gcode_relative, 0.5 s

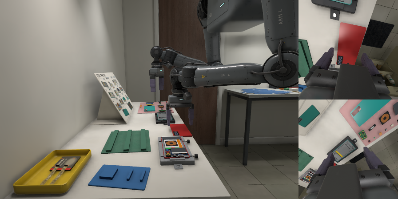R 329 -251 163, 0 -1 -100, -50 -87 1, 94. L 245 26 39, 0 0 -100, -100 0 0, 88. Base. Camera 377 775 273, 0 -99 -17, -100 0 -3

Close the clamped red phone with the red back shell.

T2 G91 G1 X-0.8 Y-3.1 Z-7.5
